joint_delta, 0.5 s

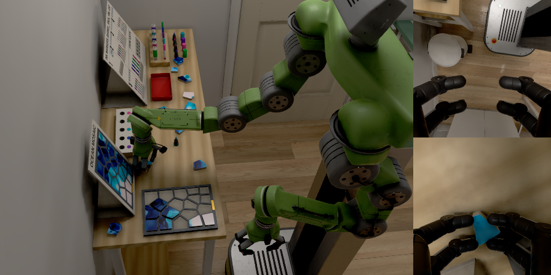R joints 5 20 19 53 144 111 74, 576 -242 5, 0 0 -100, 43 90 0, 15, tips 18 -17 130, 18 14 131, -18 13 130, -18 -13 130. L joints -2 -50 36 131 111 158 119, 235 193 126, 0 0 -100, -99 -11 0, 40, tips 19 28 131, 18 -28 130, -18 -28 131, -18 28 130. Torso joints 767. Base. Camera 501 768 1302, -10 -65 -75, -99 10 4

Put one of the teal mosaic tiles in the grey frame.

R490444574537458580287485t500503499i500493496m500494497r500506497 L500500499501500500500500i500500500m500500500r500500500 B500500500
